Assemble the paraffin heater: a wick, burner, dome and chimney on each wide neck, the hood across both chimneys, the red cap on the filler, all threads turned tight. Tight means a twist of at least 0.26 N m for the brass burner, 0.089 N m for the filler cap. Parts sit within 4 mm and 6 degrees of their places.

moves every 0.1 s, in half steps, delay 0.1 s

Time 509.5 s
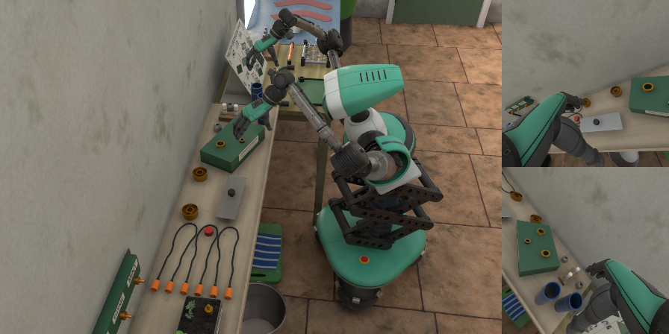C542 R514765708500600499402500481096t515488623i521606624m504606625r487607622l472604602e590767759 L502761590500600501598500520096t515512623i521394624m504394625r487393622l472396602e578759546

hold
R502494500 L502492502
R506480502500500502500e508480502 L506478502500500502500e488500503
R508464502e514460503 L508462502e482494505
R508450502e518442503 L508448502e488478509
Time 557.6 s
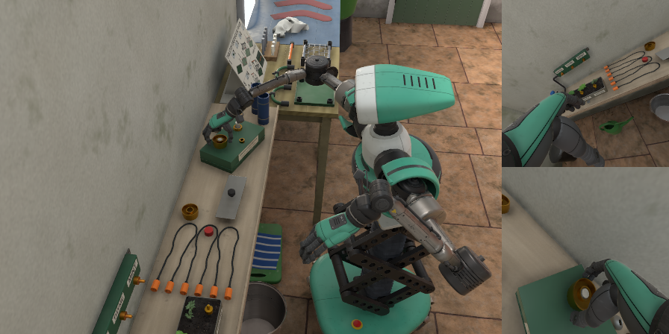C542 R467808637499600502402500481068t515505624i523588626m506588626r490540566l479539559e567757680 L547747446500600500599500510096t515512623i521394624m504394625r487393622l472396602e631756434

R498498500498412500500
R500498500498410498500
R502500500498406498500e455504471
R502500500498400500500
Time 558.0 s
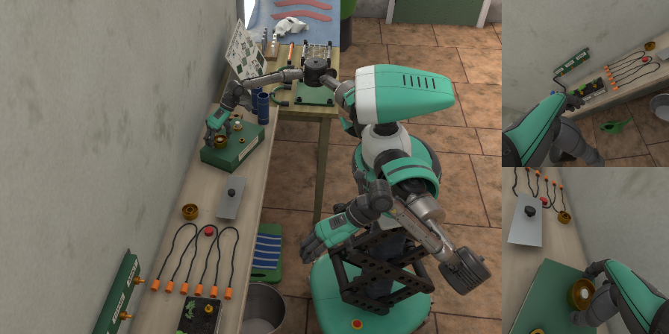C542 R468808637499600501435500424068t515505624i523588626m506588626r490541566l479539560e561758676 L547747446500600500599500510096t515512623i521394624m504394625r487393622l472396602e631756434

R500498498498394500500
R502500498500394500500
R504500499500398500500
R504498499500428498500
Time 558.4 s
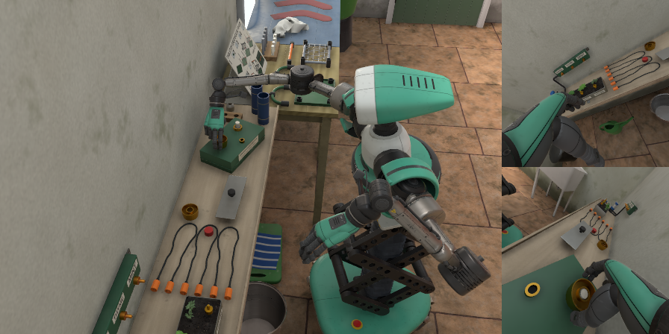C542 R468808637498600499496499400068t515505624i523588626m506588626r490541566l479539560e548760665 L547747446500600500599500510096t515512623i521394624m504394625r487393622l472396602e631756434

R502498500502468498500
hold
hold
hold
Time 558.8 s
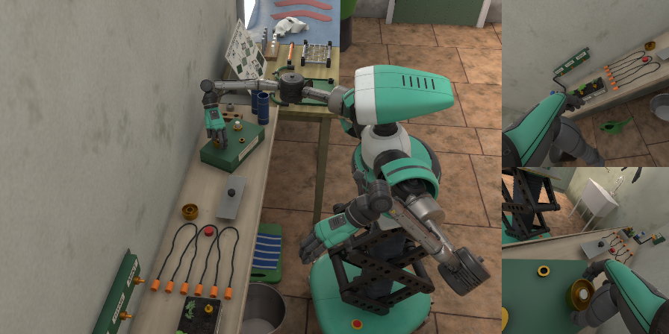C542 R468808637498600498529499404068t515505624i523588626m506588626r490541566l479539560e540760654 L547747446500600500599500510096t515512623i521394624m504394625r487393622l472396602e631756434

hold
Rt500504500i500498500m500496500
R500500500500502500500t500505500i500497500m500495500
R500500502500504500500i500497500m500495500
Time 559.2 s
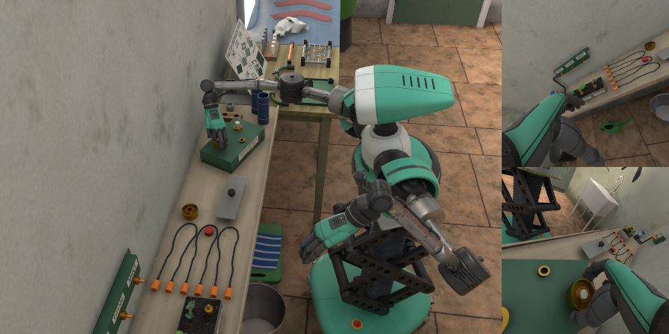C542 R468808637499600498529499404067t515506624i523588626m506587626r490541566l479539560e540760654 L547747446500600500599500510096t515512623i521394624m504394625r487393622l472396602e631756434

Rt500499500i500497500m500495500
R500498500500502500500t500499500i500496500m500495500
R500498500500502500500m500495500
R500498500500502500500i500496500m500495500
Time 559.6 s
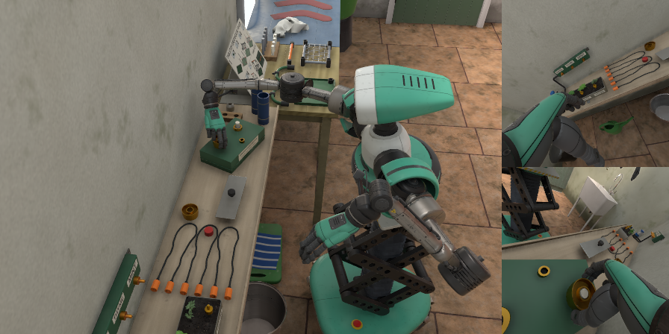C542 R468808637499600498527499404060t515507624i523584626m506581626r490541566l479539560e540760655 L547747446500600500599500510096t515512623i521394624m504394625r487393622l472396602e631756434

R500500502500502500500i500496500m500499500
R498500502500502500500i500495500
R498500502500510500500i500495500
R498500502500546500500t500505500i500498499m500496499e542494556
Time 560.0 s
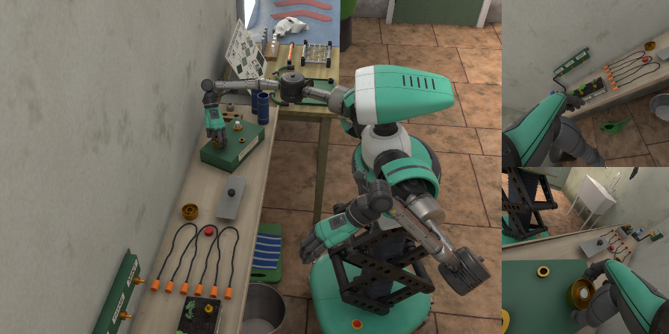C542 R468808637499600498524499403058t515507624i524579626m506580626r490541566l479539560e541760656 L547747446500600500599500510096t515512623i521394624m504394625r487393622l472396602e631756434

R498500502500584502500t500513499i499494499m500493498r500500498l500501498
R500500502500604502500t501521498i499491498m500489497r500500497l501500497
R502500502500608502500t501521498i499489499m500489497l501500497
R500500500498604502500t502522497i499487498m500486497r500500497l501501497e577486558
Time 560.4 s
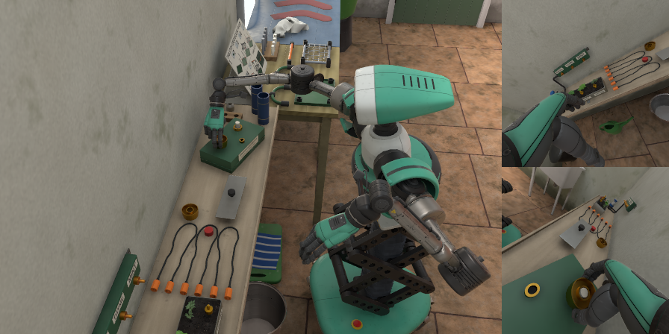C542 R468808638498600500474500403053t514510624i524579625m506578625r490541564l479539558e553759670 L547747446500600500599500510096t515512623i521394624m504394625r487393622l472396602e631756434

R500500500498598502500r500500497l501500497
R502500500498594502500t503522497i498487498l500500498
R502500500500590502500t504522497r500500497l500500498
R502500500500590502500
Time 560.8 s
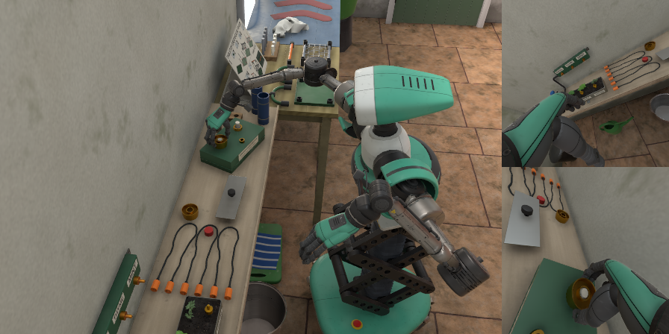C542 R467808638499600501416500445052t513510624i524578625m506578625r490540561l479539554e566757679 L547747446500600500599500510096t515512623i521394624m504394625r487393622l472396602e631756434

R502498500500592502500
R502500500500594500500r500501498l500501498
R500500500500600500500e459484474
R500500498500608502500
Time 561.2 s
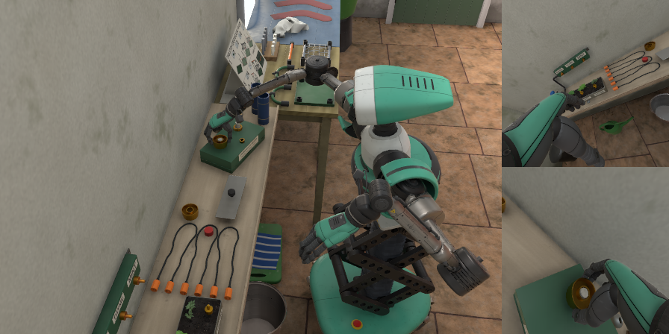C542 R467809638500600501402500519052t514510624i524578625m506577626r490541558l479540552e563755677 L547747446500600500599500510096t515512623i521394624m504394625r487393622l472396602e631756434

R500498500502612502500t504522497r500501498l500501499
R500498498502612500500
R500500498502610500500e423494426
R500498498502610500500
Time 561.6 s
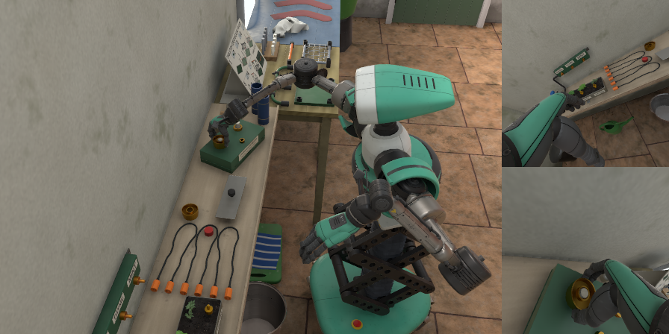C542 R468809639501600501446500584052t515510624i524577625m506577626r490542556l478541551e548754665 L547747446500600500599500510096t515512623i521394624m504394625r487393622l472396602e631756434

R500498498502612500500
R500500498502610500500e440496411
R500500498502578500500
R500498498502536500500e482490466
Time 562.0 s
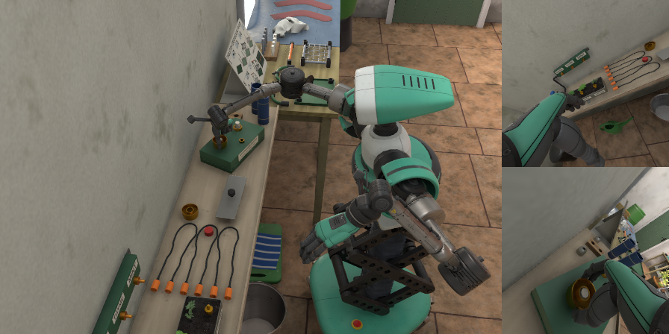C542 R468809638502600500521500598052t514510624i524577625m506577626r490542556l478541551e537754649 L547747446500600500599500510096t515512623i521394624m504394625r487393622l472396602e631756434

hold
hold
Rt503521498i499489499m500489497r500501500
R500496498502498500500t501510500i499495500m500495499
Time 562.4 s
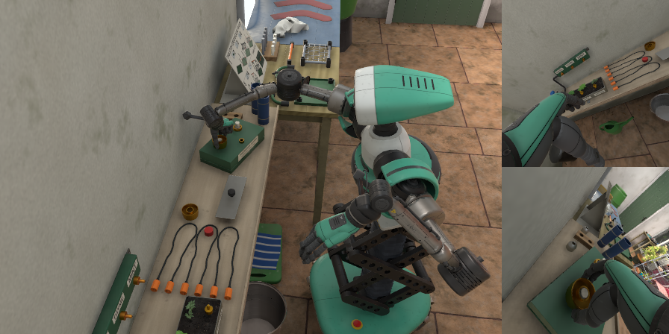C542 R468809638502600500529499596052t515510624i524577625m506577626r490542556l478541551e536753648 L547747446500600500599500510096t515512623i521394624m504394625r487393622l472396602e631756434

Rt500499500i500500499m500501500r500499500e502490498
R498496500500490500500i500501500r500499500
R498496500500456500500t500498500i500501500m500501500e519478529
R500496500500422500500t500498500i500501500m500501500
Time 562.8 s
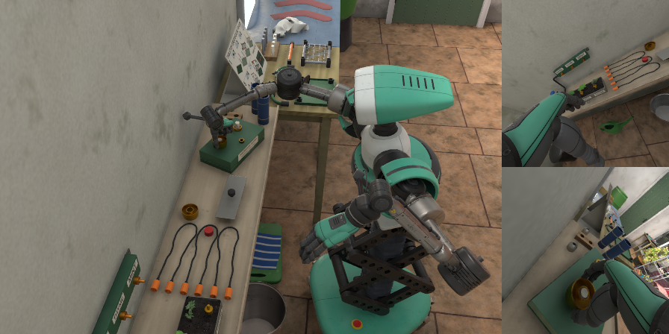C542 R468808638502600500526499597056t515508624i524580625m506579626r490542556l478541551e537752648 L547747446500600500599500510096t515512623i521394624m504394625r487393622l472396602e631756434

R500498500500404500500t500496500i500503500m500503500
R500500498500400500500t500495500i500509500m501511499r500500503l500500503
R500500498500400500500t500498500i500508500r500499504l500499503
R500500500500402498500i500505500m501506500r500499507l501498506
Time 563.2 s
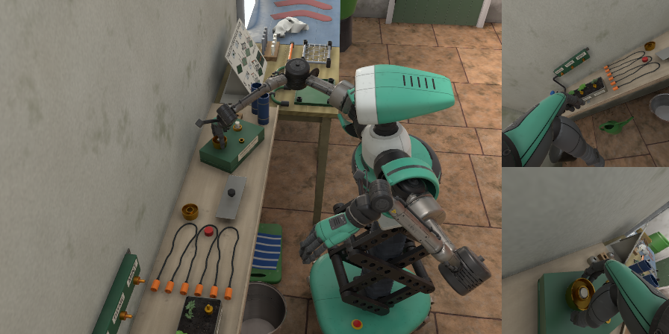C542 R468808638501600502462499592064t515505624i524584626m506583626r490542557l478541551e546749662 L547747446500600500599500510096t515512623i521394624m504394625r487393622l472396602e631756434

R502500500498402498500t500502500l500499504
R502500500498400500500m500499500r500500504l500500503
R502500500498400500500l500500502
R500500500498402500500r500500502e546508531
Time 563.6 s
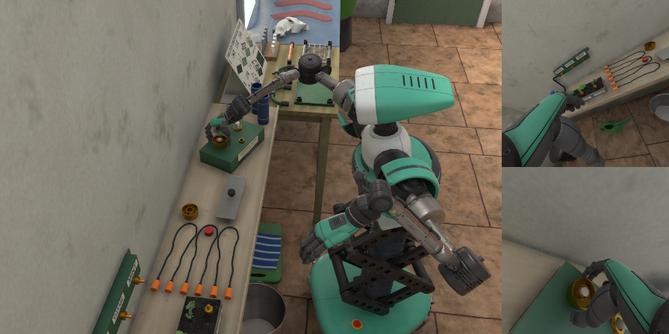C542 R468808638500600503406499533068t515505624i524589626m507589626r490541564l478540557e563753677 L547747446500600500599500510096t515512623i521394624m504394625r487393622l472396602e631756434

R500500500498408500500
R500500502498412500500l501500501
R500498502498414498500
R500500502498414498500
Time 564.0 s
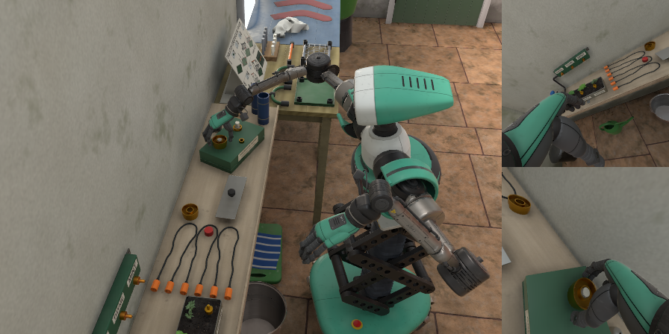C542 R468808637498600502404499473068t515505624i524589626m506588625r490541565l478539558e568754680 L547747446500600500599500510096t515512623i521394624m504394625r487393622l472396602e631757434

R500500500498412498500
R500502502500406498500
R500500500500402500500e436504458
R500500500498400500500
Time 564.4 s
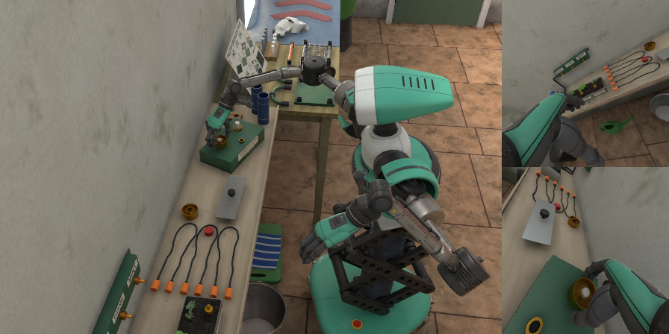C542 R468808638499600501440500420068t515505624i524589626m506588625r490541566l479539559e562756677 L547747446500600500599500510096t515512623i521394624m504394625r487393622l472396602e631756434

R500498500498400500500
R500502500500402498500
R500500500500418498500
R502500500502454498500
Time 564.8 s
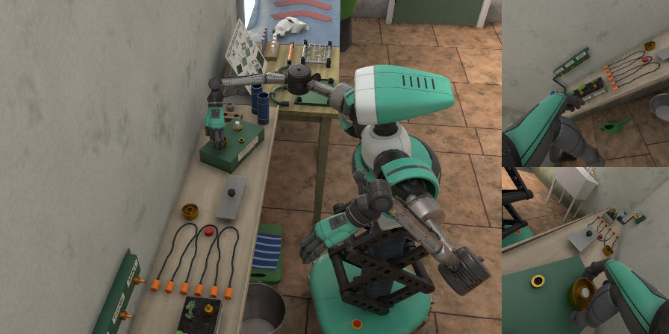C542 R468808638498600498509498400068t515505624i524589626m506588625r490541566l479539559e545758661 L547747446500600500599500510096t515512623i521394624m504394625r487393622l472396602e631756434

hold
hold
hold
hold
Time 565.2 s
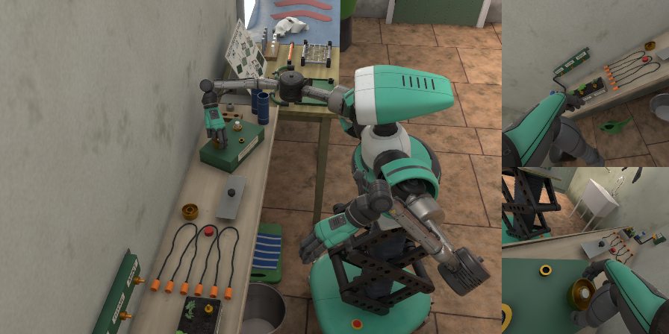C542 R468808638499600498529499404068t515505624i524589626m506588625r490541566l479539559e539758654 L547747446500600500599500510096t515512623i521394624m504394625r487393622l472396602e631756434

R498500498500502500500t500502500i500499500m500498500
Rt500505500i500496500m500495500
R500500500500502500500t500505500
Rt500505500i500496500m500495500
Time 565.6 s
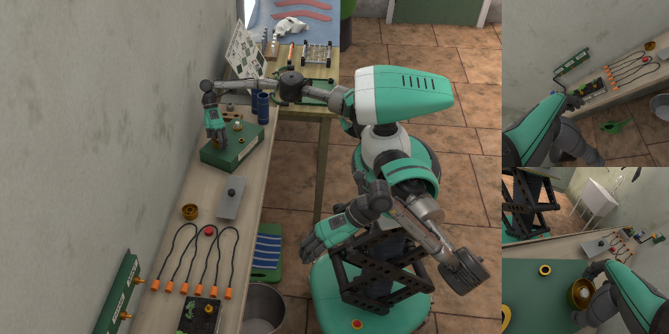C542 R468808637499600498528499404063t515508624i524586626m506585625r490541566l479539559e539758654 L547747446500600500599500510096t515512623i521394624m504394625r487393622l472396602e631756434

R500500500500502500500t500499500i500496500m500495500
R500500500500504500500t500499500i500496500m500495500
Ri500495500m500495500
R500498500500502500500i500495500m500499500
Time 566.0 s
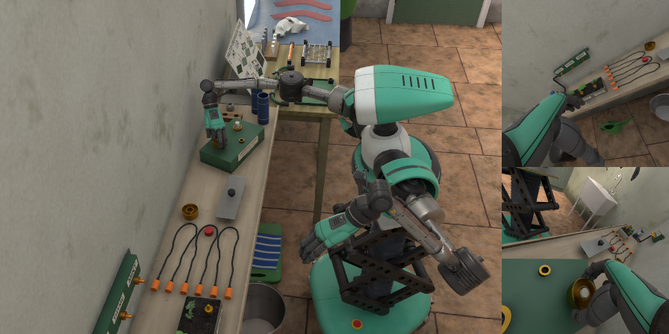C542 R468808637499600498526499404058t515508624i524582626m506580625r490541566l479539559e540758654 L547747446500600500599500510096t515512623i521394624m504394625r487393622l472396602e631756434

R498500500500502500500i500495500m500501500
R498500500500510502500t500502500i499499500m500499500
R498500500500544502500t501510500i499496499m500495499r500500499e542490558
R500500502500580500500t501518499i499492499m500491498r500500497l500500497
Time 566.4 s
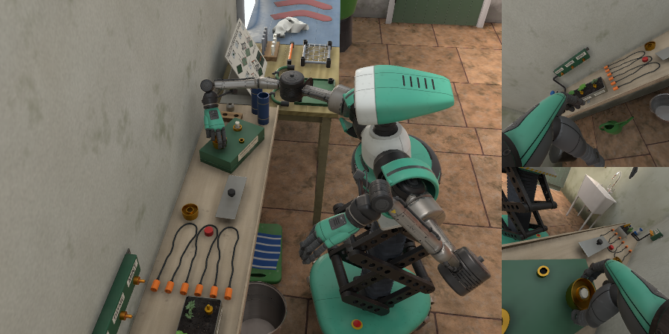C542 R468808637498600499523499403057t515508624i525579626m506580626r490541566l479539559e541758656 L547747446500600500599500510096t515512623i521394624m504394625r487393622l472396602e631756434

R500500502500600500500t501523497i499488498m500489497
R500500500500606502500r500500497e588490579
R500500498498584502500t503522497i498487498m499487497r499500497l500500498
R502498498498552502500l501501498
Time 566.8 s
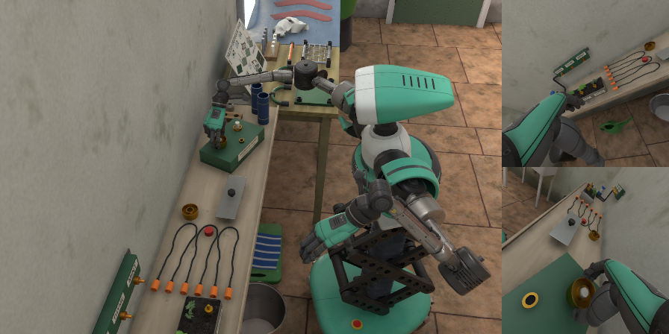C542 R467808638498600501451500413053t513511624i525578625m507579625r491540562l479540556e560756675 L547747446500600500599500510096t515512623i521394624m504394625r487393622l472396602e631756434

R500498500498534502500t504522497r500500497l501501498
R500498500498530502500m500488497r500501497l500501498
R502498500500530500500
R502498500500530500500t504523497m500489497r500501497l500500498
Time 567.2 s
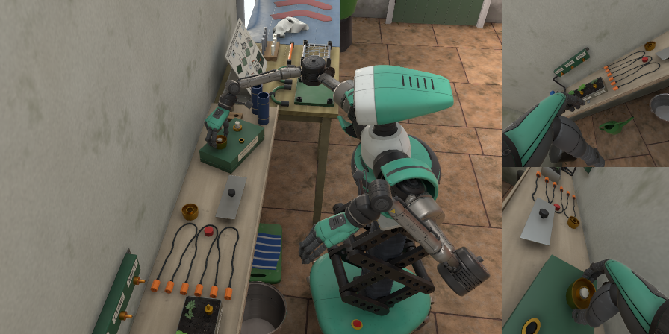C542 R467808637498600500431499427053t514510624i524578625m506578625r490541559l479541554e563755678 L547747446500600500599500510096t515512623i521394624m504394625r487393622l472396602e631756434

R500498498500528500500
R500498500500538500500r500501498l500501498e515490508
R502500500500560502500
R502500500502576500500
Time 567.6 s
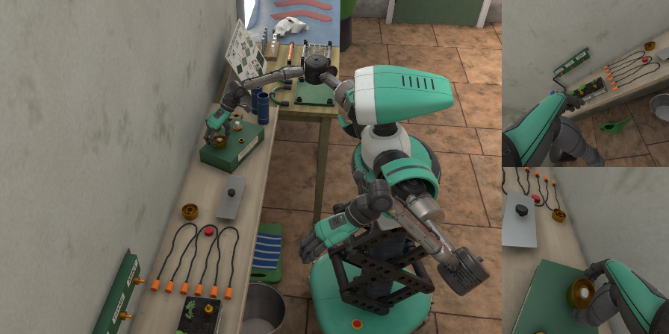C542 R467809638499600501416499446053t514510624i524578625m506578625r490542557l478541552e566754679 L547747446500600500599500510096t515512623i521394624m504394625r487393622l472396602e631756434

R502500500502586500500
R500500500500594502500
R500500500500600502500e464484478
R500498500502604500500
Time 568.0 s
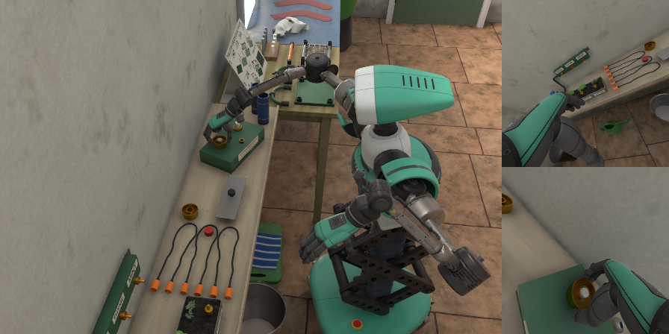C542 R467809638499600501401499514053t514510624i524578625m506578625r490542556l478542551e563752677 L547747446500600500599500510096t515512623i521394624m504394625r487393622l472396602e631756434

R500498500502608500500
R500498500502612502500e426478435
R500498500502612502500
R500498500504612499500
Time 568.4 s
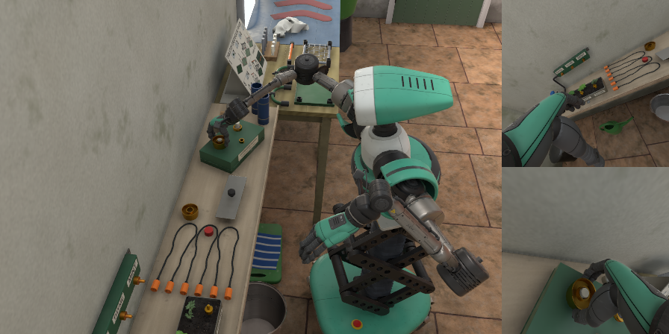C542 R467809638500600501433500574053t514510624i524578625m506578625r490542556l478542551e553749669 L547747446500600500599500510096t515512623i521394624m504394625r487393622l472396602e631756434

R500500500502612498500
R498498500502612500500e439510411
R500498498502590500500
R502498498502548500500
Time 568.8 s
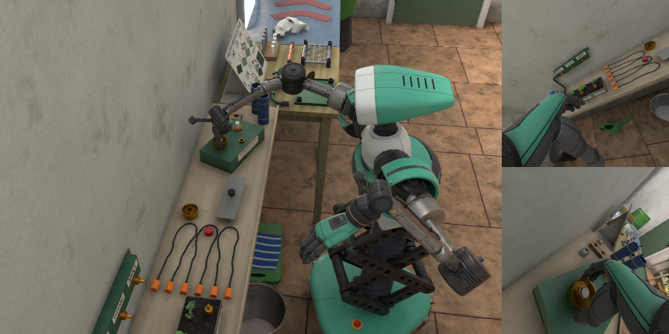C542 R468809638501600500509500600053t513510624i524578625m506578625r490542556l478542551e539750652 L547747446500600500599500510096t515512623i521394624m504394625r487393622l472396602e631756434

R502498498502514498500
hold
hold
R500498500t501513499i499493499m500494499
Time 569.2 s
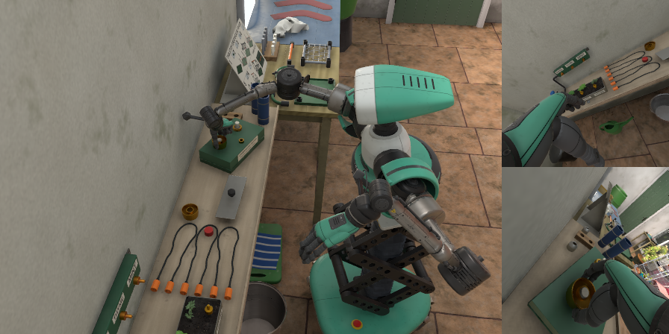C542 R468809638502600500529499596053t515510624i524578625m506578625r490542556l478542551e536751647 L547747446500600500599500510096t515512623i521394624m504394625r487393622l472396602e631756434

R500496500t500501500i500499500m500499500
R500496500500498500500t500499500i500501500m500501500
R500496500500490500500t500498500i500501500m500501500
R500496500500458500500t500498500i500502500m500502500
R500496500500422500500t500498500i500502500m500502500
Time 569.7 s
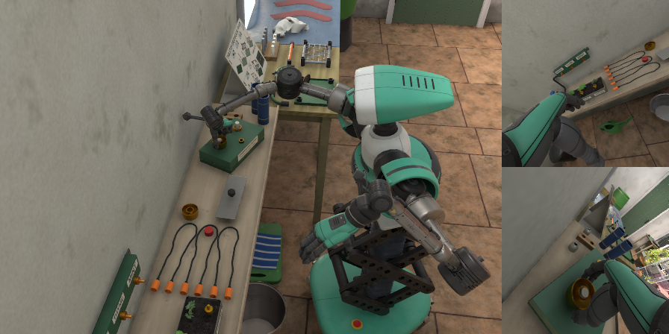C542 R467809638502600500516499599058t515508624i524581625m506580626r490542556l478542551e538750650 L547747446500600500599500510096t515512623i521394624m504394625r487393622l472396602e631756434

R500498500500404500500t500495500i500508500m500509500r500499502l500499501e548484571
R500500498500400500500t500497500m501507500r500498506l501498505
R500500498500400500500t500499500i500505500l500499504
R500500498500400500500l501498504e564504566
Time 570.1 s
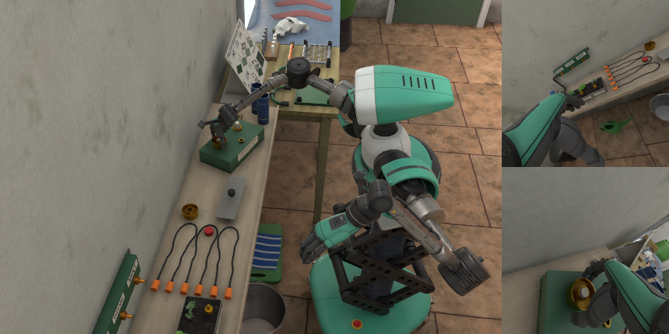C542 R467808638501600502454499589068t515505624i524588626m506588626r490540560l478540554e546748662 L547747446500600500599500510096t515512623i521394624m504394625r487393622l472396602e631756434

R502500500500402500500r500500502l501498503
R502500500498402498500r500500502l501499503
R502500500498402498500r500500502
R500500500498402500500r500500502e548512533
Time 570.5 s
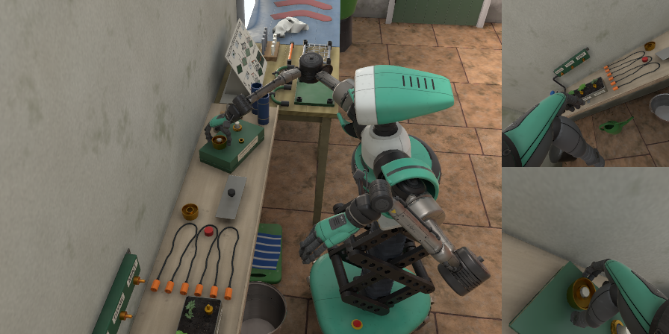C542 R467808637501600502406500534068t515505624i524588626m507588626r490540563l479539558e559751675 L547747446500600500599500510096t515512623i521394624m504394625r487393622l472396602e631756434

R500500500498406500500r500500502l500500501
R500498502498412500500l500500501
R500500502498416498500l500500501
R498500502498416498500
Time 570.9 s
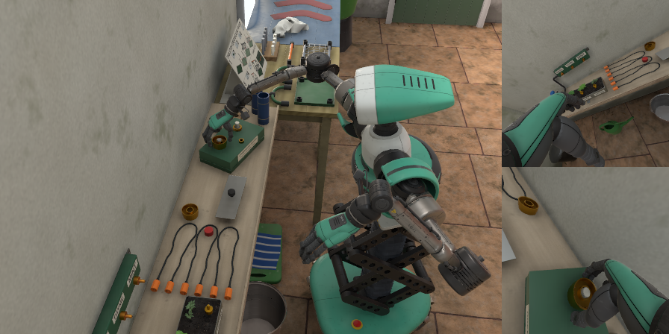C542 R468808637499600502406500466068t515505624i524588626m507588626r490540565l479539559e567753680 L547747446500600500599500510096t515512623i521394624m504394625r487393622l472396602e631756434

R498500502498414500500r500500501
R500500500498410500500
R500500500500406498500e445504461
R500500500500402498500
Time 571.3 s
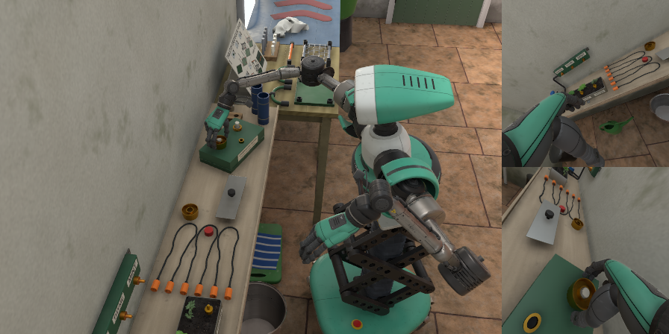C542 R468808637498600501453500412068t515505624i524588626m507588626r490540566l479539559e558755674 L547747446500600500599500510096t515512623i521394624m504394625r487393622l472396602e631756434

R500498500498402500500
R502500500498404500500
R502500500500414498500
R502500500502446498500
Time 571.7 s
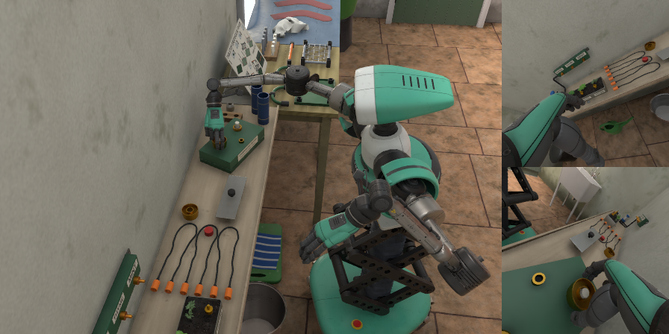C542 R468808637498600498513498401068t515505624i524588626m507588626r490540566l479539559e546757663 L547747446500600500599500510096t515512623i521394624m504394625r487393622l472396602e631756434

hold
hold
hold
hold
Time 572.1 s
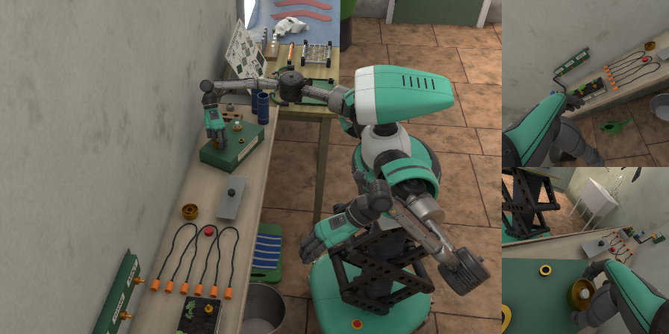C542 R468808637499600498528499404068t515505624i524588626m507588626r490540566l479539559e539758654 L547747446500600500599500510096t515512623i521394624m504394625r487393622l472396602e631756434

hold
Rt500505500i500495500m500495500
R500500500500502500500
Rt500505500m500495500
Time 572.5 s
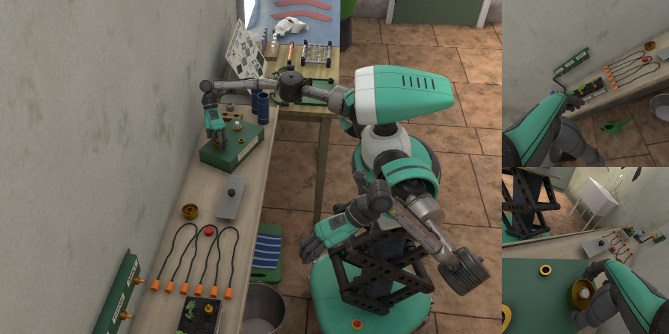C542 R468808637499600499528499404063t515507624i524586626m506586626r490540566l479539559e539758653 L547747446500600500599500510096t515512623i521394624m504394625r487393622l472396602e631756434

R498500500500502500500t501500500i500495500m500495500
R498500500500502500500t501499500i500495500m500495500
R500500498500502500500i500495500m500494500
R500500500500502500500i500499500m500499500
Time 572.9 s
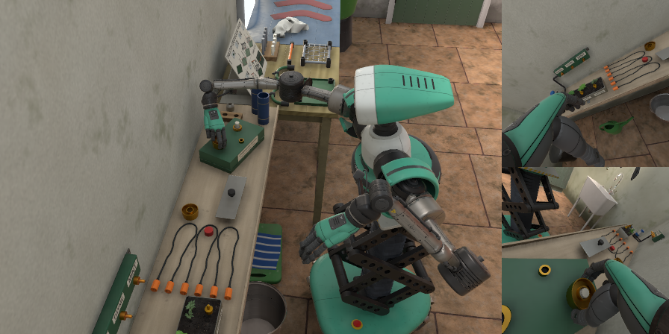C542 R468809637499600498527499404057t515508624i524580626m506579626r490540566l479539559e539758654 L547747446500600500599500510096t515512623i521394624m504394625r487393622l472396602e631756434

R500500502500504500500t500509500i499497500m500497499r500500499
Rt501518499i499493499m500493498r500500497l500500498
R498500502500508500500t501524497i499489498m499489497l501500497
R498500500500542502500t501522497r500500497e537488555
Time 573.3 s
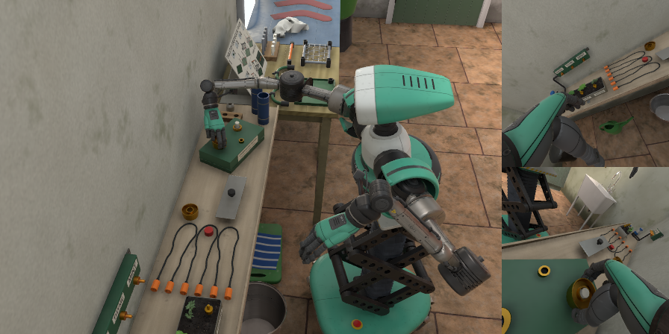C542 R467809637499600499524499403054t515510624i524579625m507579625r490540564l479539558e540758654 L547747446500600500599500510096t515512623i521394624m504394625r487393622l472396602e631756434

R498500500500578502500t501522497i499487498m499487497r500500497l501501497
R500502500500600502500r500500497
R500500500500606502500t502522497m500487497r500500497l500500498
R500500500498602502500r500500497l500500498e577486560
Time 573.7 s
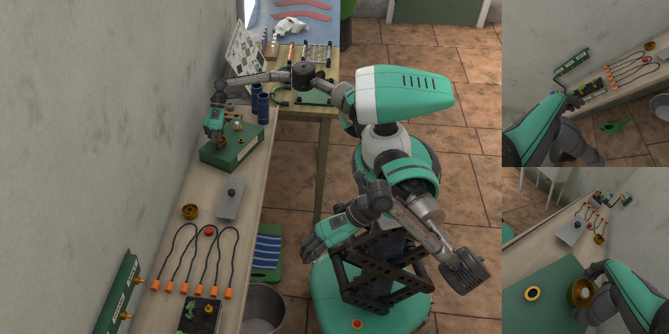C542 R467809637498600501458501409053t514511624i524579625m506579625r491540561l479540555e556756673 L547747446500600500599500510096t515512623i521394624m504394625r487393622l472396602e631756434

R500502502498596502500
R500500502498592502500r500501497l500501498
R500500502498588502500
R500500502500584502500
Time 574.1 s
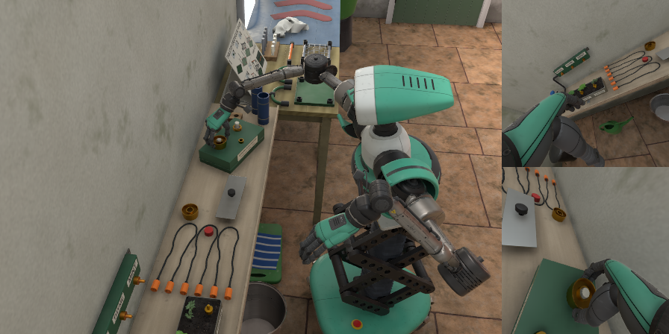C542 R467809638499600501410499456053t514511624i524579625m506579625r491541557l479540552e566754679 L547747446500600500599500510096t515512623i521394624m504394625r487393622l472396602e631756434

R500500500500580502500t503522497r499501499l500501499
R502500500500574502500e487486492
R502500502500572500500
R502500502500570500500t504522497r500502499l500501499
